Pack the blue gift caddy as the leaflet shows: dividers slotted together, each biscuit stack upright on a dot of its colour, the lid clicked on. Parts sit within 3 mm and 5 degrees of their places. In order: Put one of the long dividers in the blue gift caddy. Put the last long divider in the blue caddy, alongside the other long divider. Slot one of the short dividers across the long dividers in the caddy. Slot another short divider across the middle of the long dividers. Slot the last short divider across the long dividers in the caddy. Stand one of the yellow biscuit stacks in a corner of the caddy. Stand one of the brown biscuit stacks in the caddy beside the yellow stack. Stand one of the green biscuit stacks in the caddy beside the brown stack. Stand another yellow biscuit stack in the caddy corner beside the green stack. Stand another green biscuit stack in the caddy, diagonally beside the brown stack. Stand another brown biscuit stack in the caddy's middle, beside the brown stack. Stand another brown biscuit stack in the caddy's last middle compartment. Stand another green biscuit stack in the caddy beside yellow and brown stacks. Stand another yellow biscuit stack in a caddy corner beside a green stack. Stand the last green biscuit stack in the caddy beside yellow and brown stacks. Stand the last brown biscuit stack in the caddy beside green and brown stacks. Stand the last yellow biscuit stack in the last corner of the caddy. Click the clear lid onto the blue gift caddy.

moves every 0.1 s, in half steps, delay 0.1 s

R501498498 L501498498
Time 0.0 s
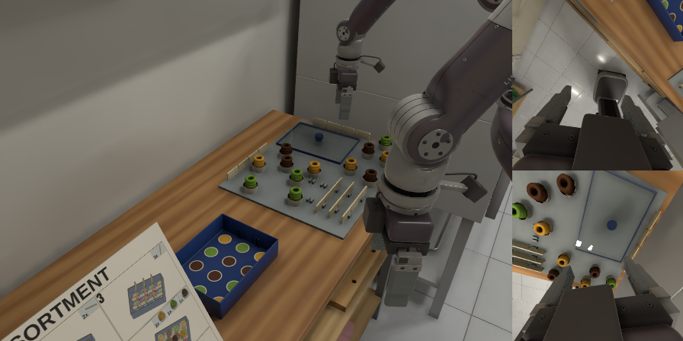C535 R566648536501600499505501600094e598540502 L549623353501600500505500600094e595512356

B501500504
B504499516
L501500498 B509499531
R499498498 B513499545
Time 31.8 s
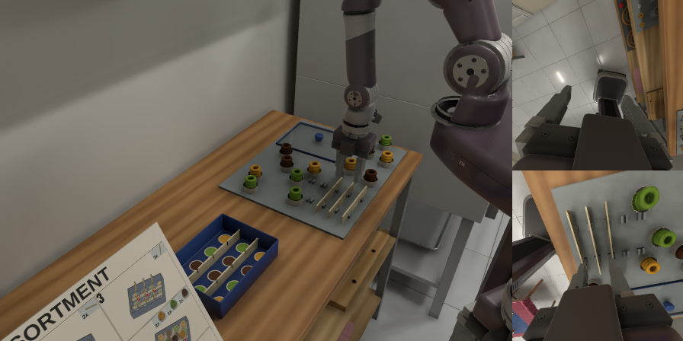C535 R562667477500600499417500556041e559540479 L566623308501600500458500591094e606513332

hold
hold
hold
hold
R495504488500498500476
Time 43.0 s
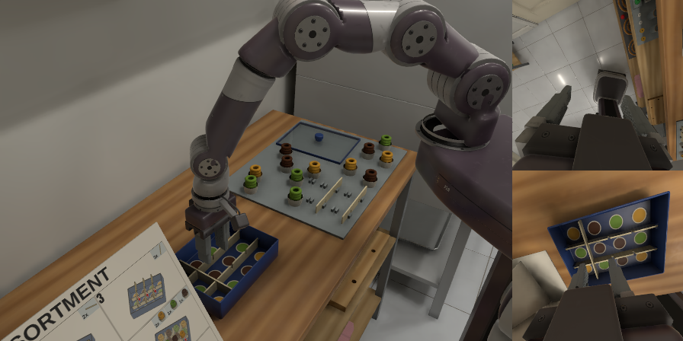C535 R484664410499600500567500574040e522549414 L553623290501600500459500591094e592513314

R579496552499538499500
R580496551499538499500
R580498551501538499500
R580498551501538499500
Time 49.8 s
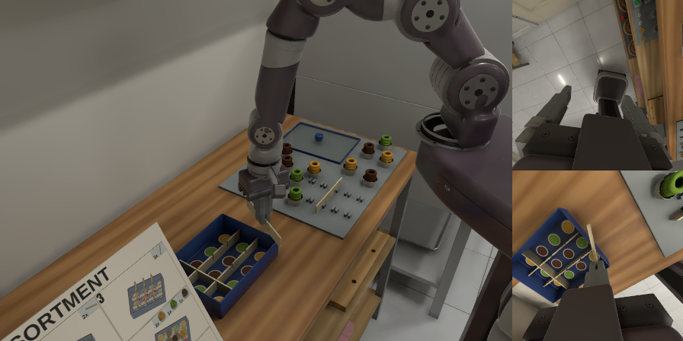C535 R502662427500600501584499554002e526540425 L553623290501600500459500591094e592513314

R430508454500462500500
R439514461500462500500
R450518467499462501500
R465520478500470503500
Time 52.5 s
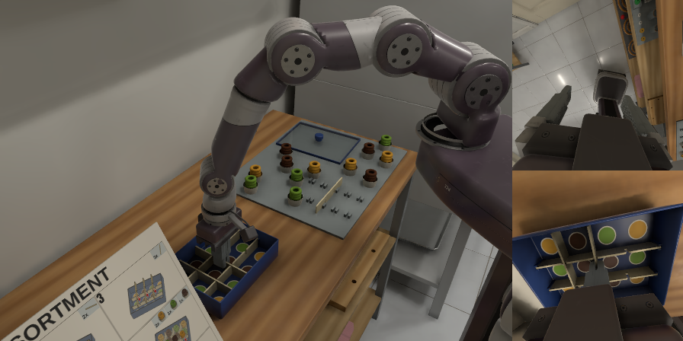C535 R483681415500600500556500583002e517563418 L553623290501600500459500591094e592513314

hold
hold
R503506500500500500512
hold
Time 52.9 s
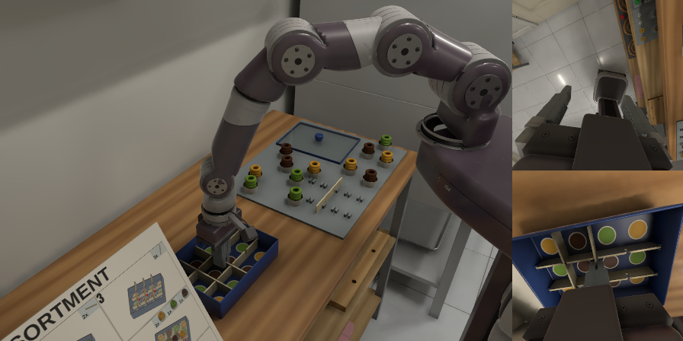C535 R483681415500600500556500583007e517564417 L553623290501600500459500591094e592513314

hold
hold
hold
hold
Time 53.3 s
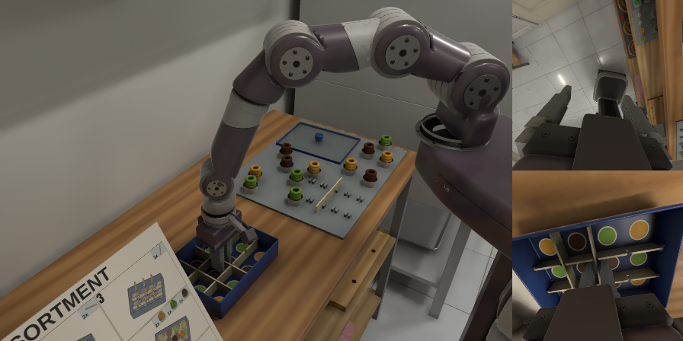C535 R483682415500600500556500583014e517564417 L553623290501600500459500591094e593513314

R501476501
R500454500
R501434499
R506426500500502500526
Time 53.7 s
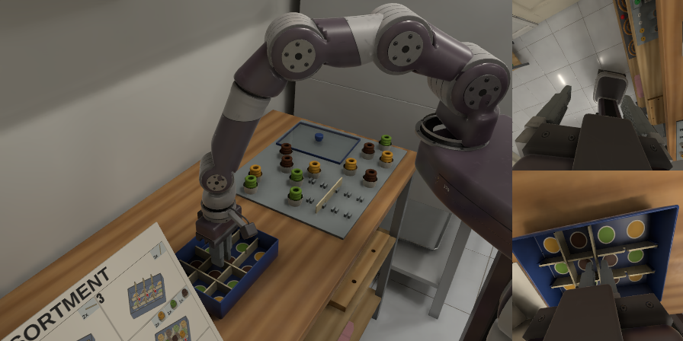C535 R483677416500600500556500583014e518560417 L552623290501600500459500591094e593513314

R518438513500510500500
R532458528500522500500
R545476540500530500500
R554486546500536500500
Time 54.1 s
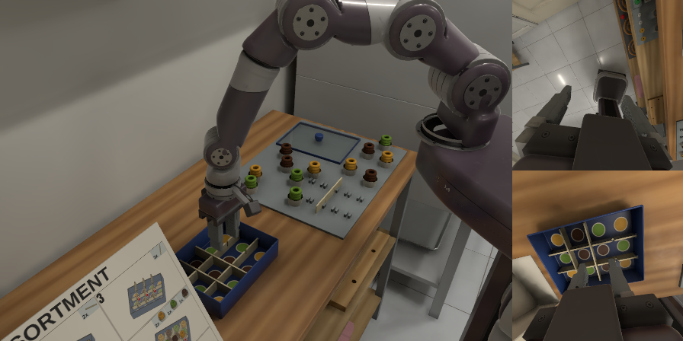C535 R487665419499600500564501577040e523546421 L553623290501600500459500591094e592513314

R559494549500538497500
R560498550500538497500
R559500552500538500500
R560498550500538500500
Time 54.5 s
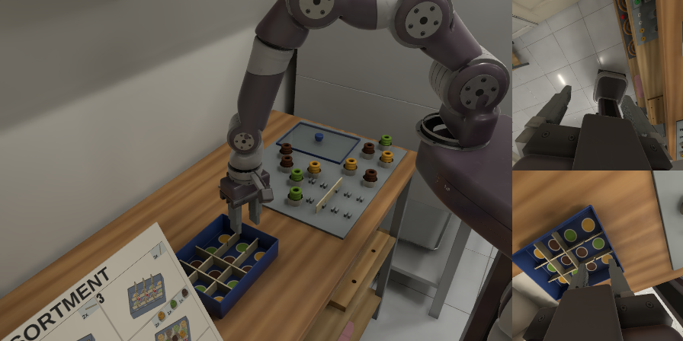C535 R499664429500600500583500556040e526542428 L553623290501600500459500591094e592513314

R559498549500538500500
R558498550501538499500
R559500552501538499500
R559498552500538500500
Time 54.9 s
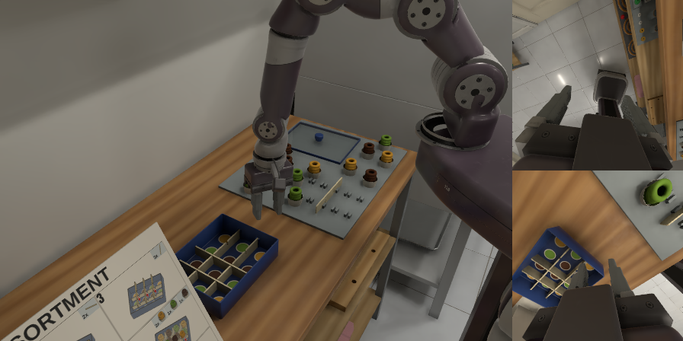C535 R511664440500600500595500531040e530539437 L553623290501600500459500591094e592513314

R560498550500538500500
R559498549500538500500
R559500549500538500500
R560500550500538500500e519496556 Le500502500
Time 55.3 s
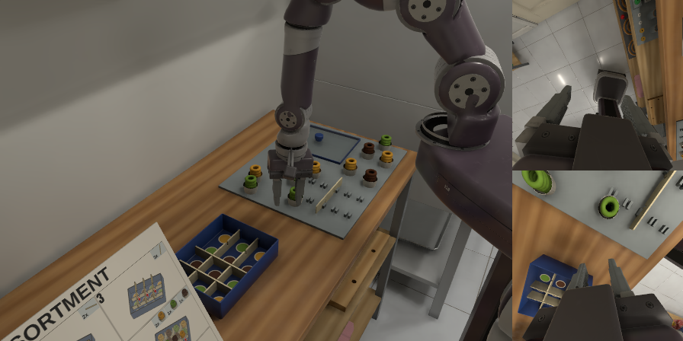C535 R524664450499600500600501503040e535538447 L553623290501600500459500591094e592513314

R560498550500538500500e522496559
R560500550500538500500
R560504550500538500500
R559506549500536500500
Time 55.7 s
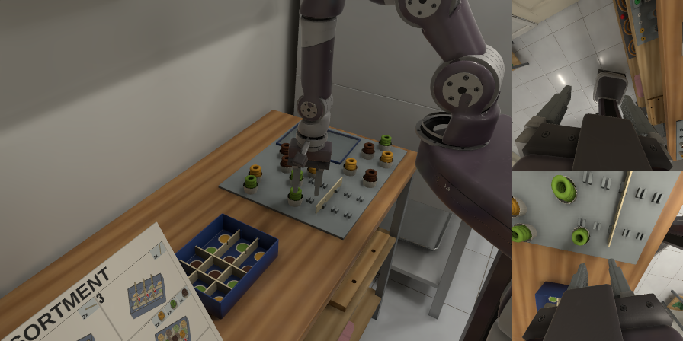C535 R536664461499600500597501475040e541537459 L553623290501600500459500591094e592513314

R552508542500536500500
R543510534501536499500
R532510525501530499500
R519508518501522499500
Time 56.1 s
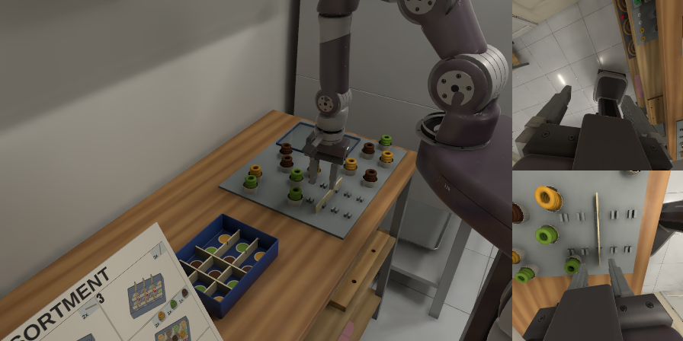C535 R546666469500600500587500451040e548539468 L553623290501600500459500591094e592513314

R511504509500512500500
hold
hold
hold
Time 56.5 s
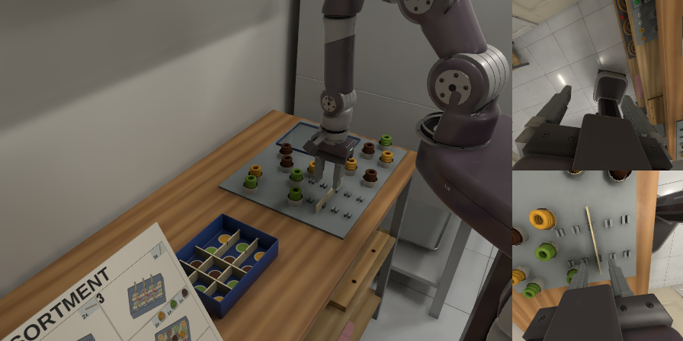C535 R548667471500600500583500444040e549540469 L553623290501600500459500591094e592513314

hold
hold
hold
hold
R508504512500500500476
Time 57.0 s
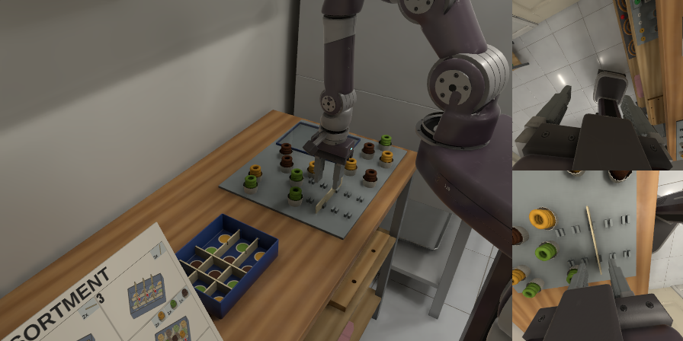C535 R548667471500600500583500445040e549540469 L553623290501600500459500591094e592513314

R515512522
R520524528
R520534525
R512540516
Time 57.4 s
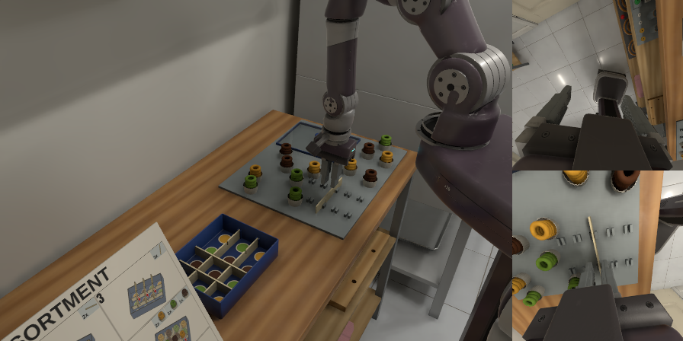C535 R551672476500600500583500445016e551545475 L553623290501600500459500591094e592513314

R504540504
R501532499
R501522499
R501510499
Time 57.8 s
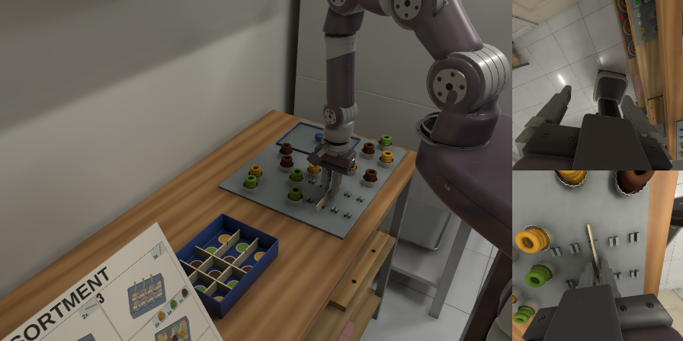C535 R551679477500600500583500445016e550553478 L552623290501600500459500591094e592513314

hold
hold
R501498499500500500484
hold
hold
